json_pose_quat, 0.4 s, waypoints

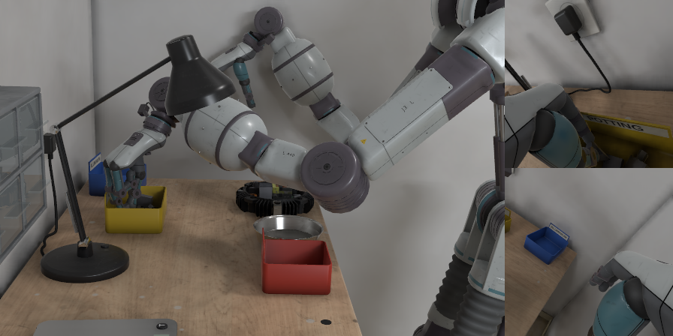R 644 -321 209, 0 0 -100, 99 10 0, 119, tips 21 -14 152, 30 130 154, 6 130 155. L 803 161 58, 0 0 -100, -60 -80 0, 0, tips 21 -45 153, 24 -74 155, 9 -56 79. Base. Camera 396 1661 567, 8 -96 -27, -100 -9 3
{"right": {"position": [0.644, -0.321, 0.209], "rotation": [0.002, 0.670, 0.742, 0.000], "gripper": 0.119, "thumb": [0.021, -0.014, 0.152], "index": [0.030, 0.130, 0.154], "middle": [0.006, 0.130, 0.155]}, "left": {"position": [0.803, 0.161, 0.058], "rotation": [0.000, 0.948, -0.317, 0.002], "gripper": 0.000, "thumb": [0.021, -0.045, 0.153], "index": [0.024, -0.074, 0.155], "middle": [0.009, -0.056, 0.079]}, "base": [0.000, 0.000, 0.000]}

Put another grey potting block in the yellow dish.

{"right": {"position": [0.644, -0.321, 0.207], "rotation": [0.002, 0.671, 0.742, -0.001]}, "left": {"position": [0.802, 0.160, 0.048], "rotation": [0.001, 0.948, -0.317, 0.001], "gripper": 0.002, "thumb": [0.022, -0.042, 0.153], "index": [0.024, -0.075, 0.155], "middle": [0.009, -0.056, 0.078]}}
